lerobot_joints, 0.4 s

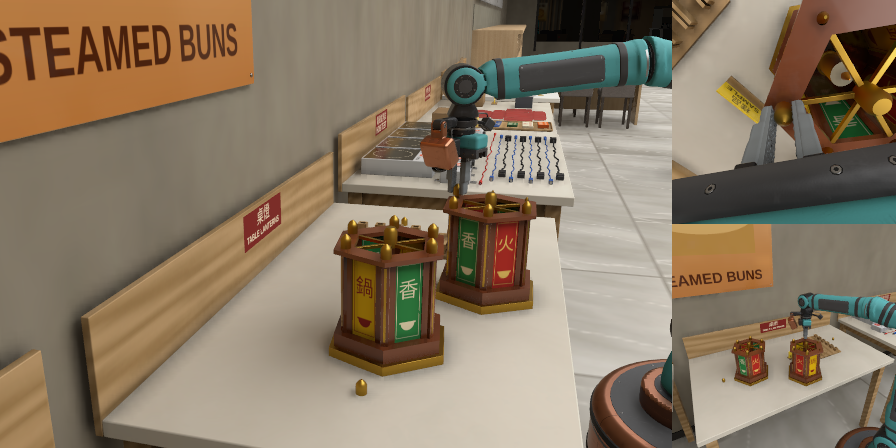R joints -17 0 97 0 83 -51, 636 174 226, 0 0 -100, -93 37 0, 18. Camera 417 1602 580, 32 -90 -29, -94 -33 0
{"j1.pos": -16.8, "j2.pos": 0.3, "j3.pos": 96.7, "j4.pos": 0.0, "j5.pos": 82.9, "j6.pos": -51.2, "grip.pos": 16}

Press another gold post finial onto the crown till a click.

{"j1.pos": -16.8, "j2.pos": 0.4, "j3.pos": 98.0, "j4.pos": 0.0, "j5.pos": 81.6, "j6.pos": -51.2, "grip.pos": 0}
